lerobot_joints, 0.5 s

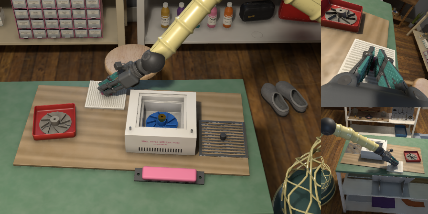R joints 123 8 29 85 58 27 105, 1022 -51 49, 78 4 -62, 6 -100 0, 11. Torso joints 443. Base. Camera 698 1315 1332, 6 -71 -70, -99 -10 2
{"j1.pos": 122.6, "j2.pos": 8.1, "j3.pos": 29.0, "j4.pos": 84.7, "j5.pos": 58.3, "j6.pos": 26.6, "j7.pos": 105.1, "grip.pos": 10, "t1.pos": 442.5, "forward.pos": 0.0, "left.pos": 0.0, "turn_left.pos": 0.0}

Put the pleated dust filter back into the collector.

{"j1.pos": 124.2, "j2.pos": 7.9, "j3.pos": 28.7, "j4.pos": 84.9, "j5.pos": 61.0, "j6.pos": 26.0, "j7.pos": 103.2, "grip.pos": 0, "t1.pos": 442.7, "forward.pos": 0.0, "left.pos": 0.0, "turn_left.pos": 0.0}
